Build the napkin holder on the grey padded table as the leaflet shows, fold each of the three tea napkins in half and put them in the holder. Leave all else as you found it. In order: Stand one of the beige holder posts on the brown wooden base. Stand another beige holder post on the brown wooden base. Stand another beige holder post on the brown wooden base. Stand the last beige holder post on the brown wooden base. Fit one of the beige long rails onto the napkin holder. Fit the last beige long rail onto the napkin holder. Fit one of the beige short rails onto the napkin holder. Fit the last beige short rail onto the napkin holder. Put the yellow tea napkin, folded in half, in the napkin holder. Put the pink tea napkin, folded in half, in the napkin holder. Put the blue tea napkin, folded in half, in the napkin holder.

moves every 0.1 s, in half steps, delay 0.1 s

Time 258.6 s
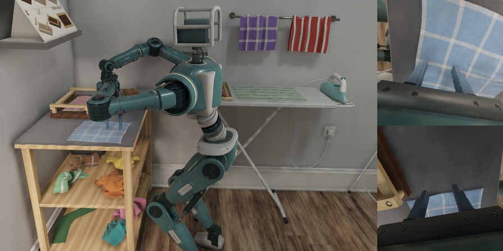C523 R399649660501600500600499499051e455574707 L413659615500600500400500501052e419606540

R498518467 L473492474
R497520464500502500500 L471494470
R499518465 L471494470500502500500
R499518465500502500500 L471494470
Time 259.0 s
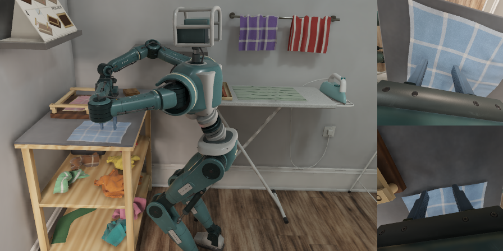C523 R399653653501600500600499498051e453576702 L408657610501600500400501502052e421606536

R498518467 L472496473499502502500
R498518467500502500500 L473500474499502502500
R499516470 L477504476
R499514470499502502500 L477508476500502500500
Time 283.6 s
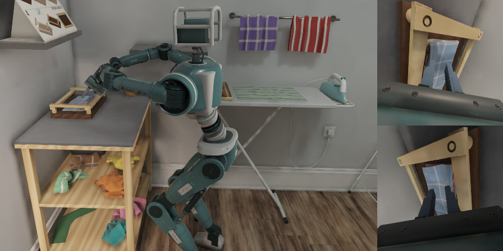C523 R362645720436576500576564500022e468585736 L361643680435576501424435500022e418597608

R525472500 L522472501
R525470500 L525472500
R500502500 L493508501
hold
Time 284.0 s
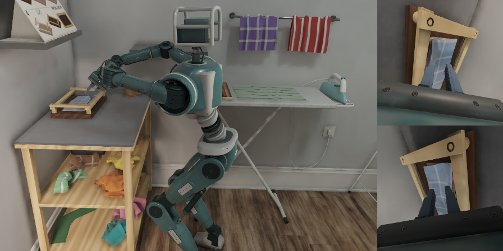C523 R364642720436576501576564500022e471583737 L366637680435576501424435500022e418592606

hold
L501498503
hold
L500500500
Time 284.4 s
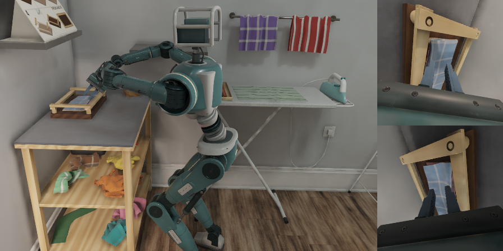C523 R364642720436576500576564500022e471583737 L364640680435576501424435500022e418594607

R501498498 L499498497
R500494496 L501494494
R502490492501500498500 L503490490499500497500
R502486488500500496500 L502486488500500496500
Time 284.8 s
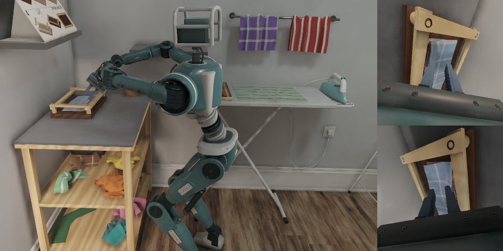C523 R364641720436577501577564500022e471582737 L364640680435576501424435501022e418594606

R504482484500500496500 L501482485500500496500
R504480484500500496504 L502482483500500496504
R505480482500500496500 L503482481500500496500
R502482483500500496510 L504482484500500496510
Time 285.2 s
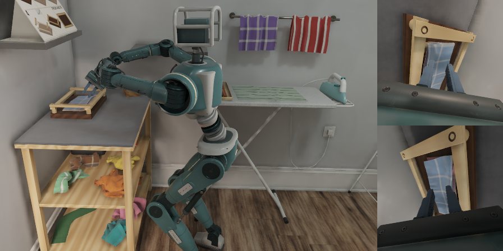C523 R365638717438578501578562500025e470580736 L364636677438578501422438500026e417592603

R502482483500500496500 L502480483500500496500
R504480484498500495511 L505480482500500496511
R506480481498500495500 L506482481498500495500
R510482478499500493511 L510482478499500493511
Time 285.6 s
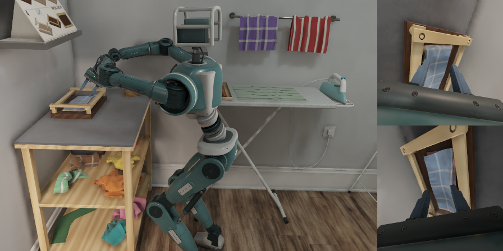C523 R365633713441581500581559499046e469578734 L365632672441581501419441500046e415590599

R516482475500500491500 L514482474500500491500
R521480470501500489511 L520480468500500488511
R526480464501500487500 L528480465501500487500e495482468
R532482463500500484511 L531480465500500484510e497482464
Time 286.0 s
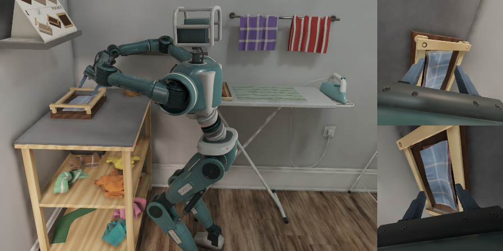C523 R369629707447585501585553499065e469575732 L369628666447585501415447501066e414587593

R536480460500498484500 L533480461500500484500e496486461
R534480459500498484510 L533480461500500484511
R534480459500500484500 L534482459500498484500
R536482460500500484511 L534482459501498482511
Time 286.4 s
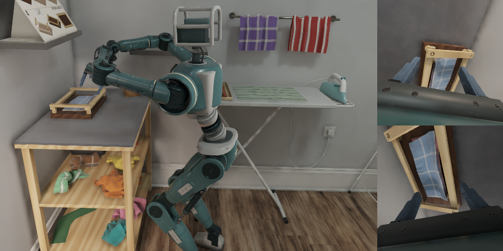C523 R376625698458591500591542500084e469570728 L376623658457590501410457501085e413584585

R536480460500500484500 L536480460501500482500
R534480459500500484511 L536480460500500484511
R535482462500500484500 L536482463500500484500
R538484464500500484507 L538482464500500484507
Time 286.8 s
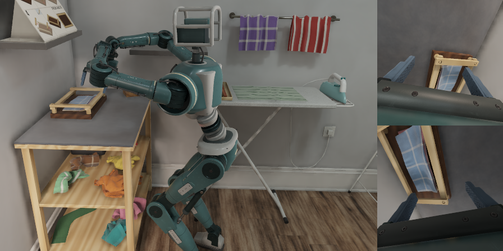C523 R384621689469595500595531499104e468566724 L384619649469595501405469501105e413583577

R540486465500500484500 L540486465500500484500
R543488464501500485500 L542488466500500484500e504494468
R544490465501500485500 L543490467499500486500e506490469
R547490469499500486500 L545490468499500486500e509482466
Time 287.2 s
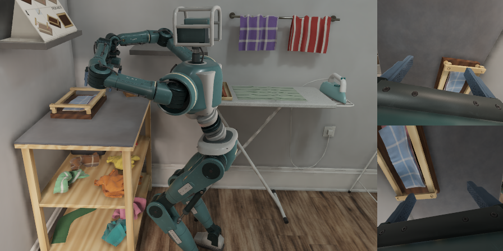C523 R393618681480598501598520499110e468563721 L392616641480598501402480501110e413582569

R547490469499500486500 L547490469501500487500e512478466
R547490469501500487500 L547490469501500487500e510484469
R546492466501500487500 L547490469500500484500e511484467
R544492470501500487500 L546492470500500484500e513484468
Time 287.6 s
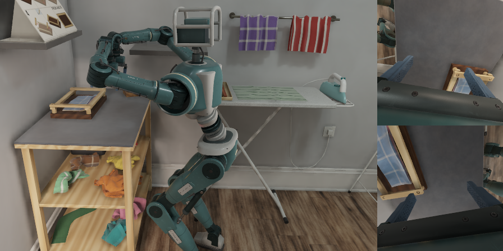C523 R403615674490599500599510499110e469560719 L402614634490599500401490501110e415579562

R540492472501500487500 L542492473501500487500e511490472
R533494477500500488500 L533494477500500491500
R522496485499500493500 L520496484499500493500
R511498492 L511498492
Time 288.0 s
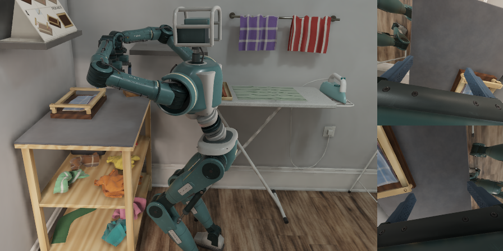C523 R410614669498600500600502499110e469558717 L410612628498600501400498501110e418577555

R504498497499500497500
hold
R500502500 L500500500
hold
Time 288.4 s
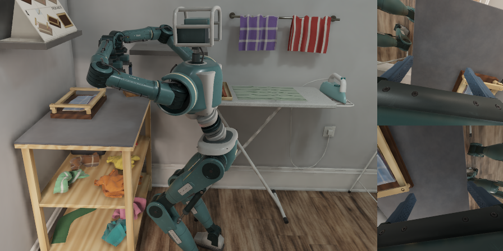C523 R412613668500600500600500499110e469558717 L411612627500600500400500501110e418577555

hold
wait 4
R502500501 L501500503
hold
hold
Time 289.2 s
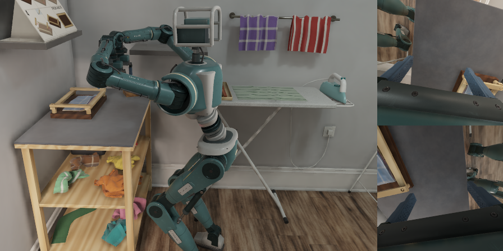C523 R412614668500600500600500499110e469558717 L411612628500600500400500501110e418577555

hold
hold
hold
hold
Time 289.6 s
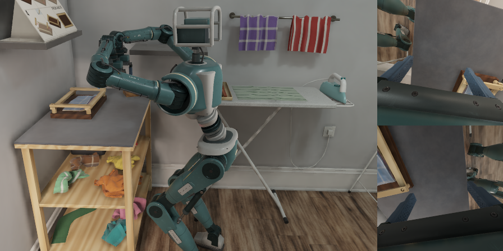C523 R412614668500600500600500499110e469558717 L411612628500600500400500501110e418577555

hold
hold
hold
hold
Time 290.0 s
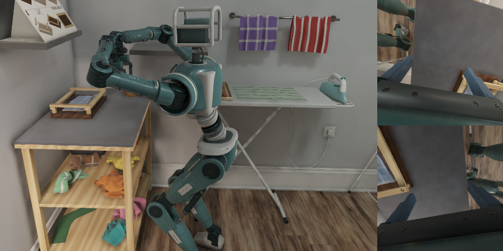C523 R412614668500600500600500499110e469558717 L411612628500600500400500501110e418577555

done
